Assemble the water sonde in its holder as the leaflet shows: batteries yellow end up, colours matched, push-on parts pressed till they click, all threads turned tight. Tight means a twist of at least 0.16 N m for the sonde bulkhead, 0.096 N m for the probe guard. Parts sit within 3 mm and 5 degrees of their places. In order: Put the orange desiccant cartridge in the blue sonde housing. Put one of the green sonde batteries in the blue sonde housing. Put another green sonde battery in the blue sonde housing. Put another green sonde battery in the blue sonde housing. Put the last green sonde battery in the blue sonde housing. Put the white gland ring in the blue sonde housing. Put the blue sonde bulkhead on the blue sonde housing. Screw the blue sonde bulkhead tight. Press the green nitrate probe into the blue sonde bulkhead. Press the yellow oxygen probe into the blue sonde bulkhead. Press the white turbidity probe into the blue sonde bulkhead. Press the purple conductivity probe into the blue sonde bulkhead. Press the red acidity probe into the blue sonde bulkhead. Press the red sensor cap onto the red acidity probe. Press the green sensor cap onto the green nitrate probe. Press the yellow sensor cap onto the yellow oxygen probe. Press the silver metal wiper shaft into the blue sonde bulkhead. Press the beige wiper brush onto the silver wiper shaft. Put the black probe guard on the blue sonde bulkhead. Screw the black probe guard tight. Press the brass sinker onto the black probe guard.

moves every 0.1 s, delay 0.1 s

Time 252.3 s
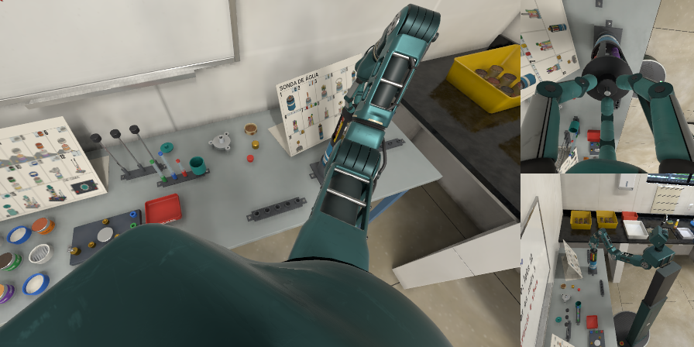C557 R569606377500600500490500400031t500475653i520512653m480512652e544590314 E543557

R474497501500493500500i503502500
R460508503500490500500
R451517505499488500500
R449520507499487500500
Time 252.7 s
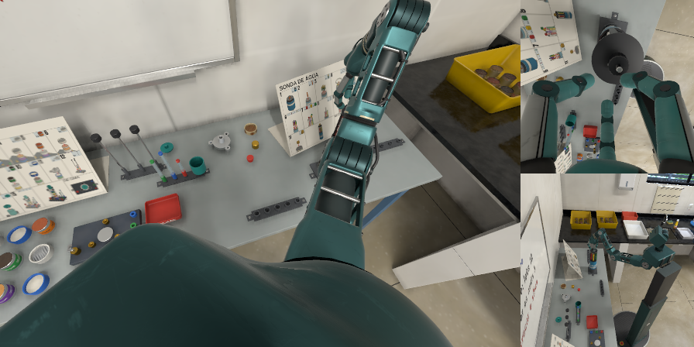C557 R559604378500600501499501400040t500472653i525514653m476514653e539591316 E543557

R455519508500488501500
R466516507500490501500
R480509504500494500500
hold
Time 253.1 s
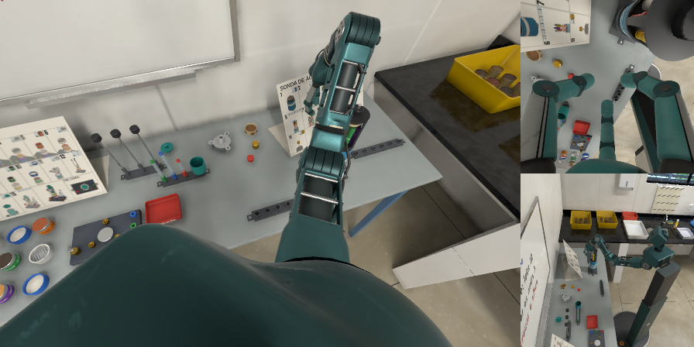C557 R540612380500600500516500401040t500472653i525514653m476514653e529598316 E543557

R499500500
R500500500500500501500
R500500500
hold
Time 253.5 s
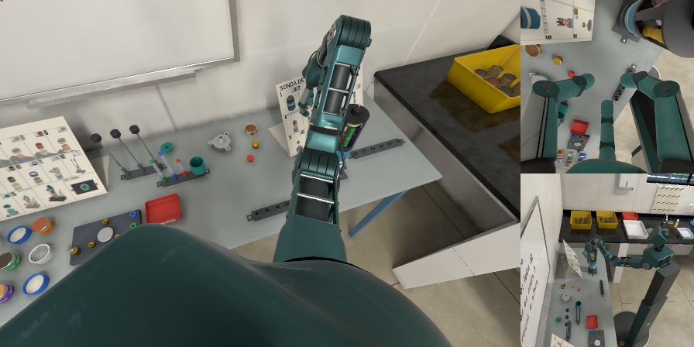C557 R538613381500600500518500402040t500472653i525514653m476514653e528599316 E543557

hold
B507500504
B520500511
B535501519
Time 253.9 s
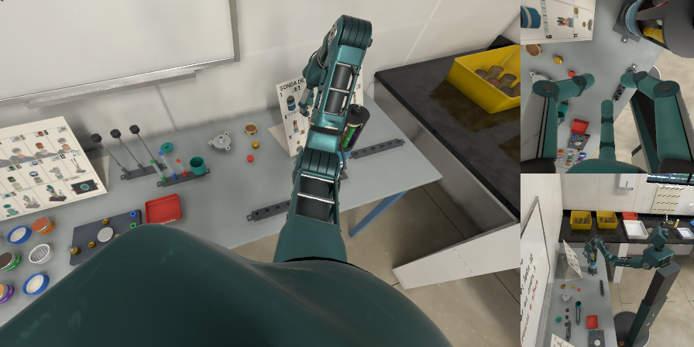C557 R538612381500600500518500402040t500472653i525514653m476514653e529599317 E543557

B547501525
B555501529
R502503503 B555501530
B549501528
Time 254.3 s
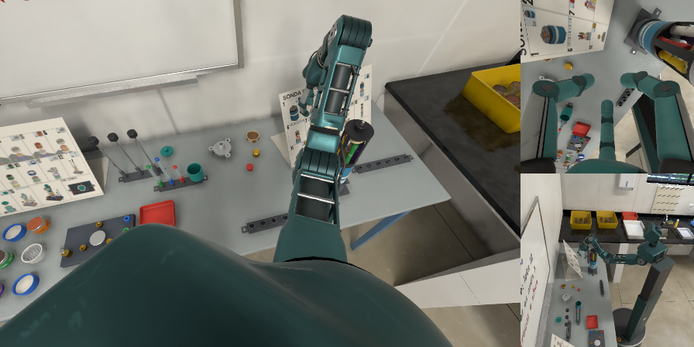C557 R538612381500600500518500402040t500472653i525514653m476514653e528599316 E543557

B538501522
B524500514
R498497496
hold
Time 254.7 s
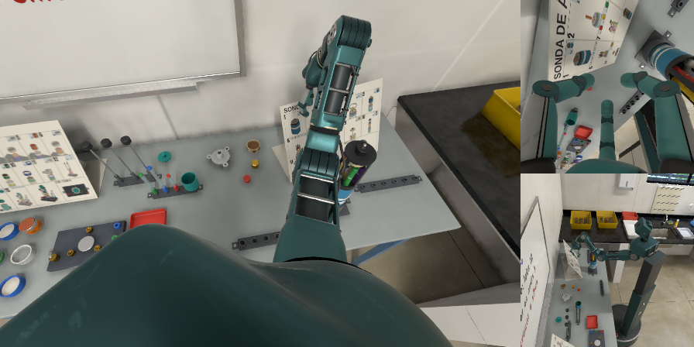C557 R538613380500600499518500402040t500472653i525514653m476514653e527599315 E543557

hold
hold
hold
hold
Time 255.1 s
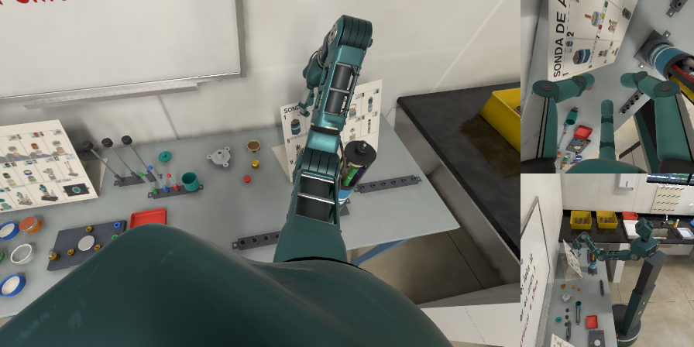C557 R538612381500600500518500402040t500472653i525514653m476514653e528599317 E543557

hold
hold
hold
hold
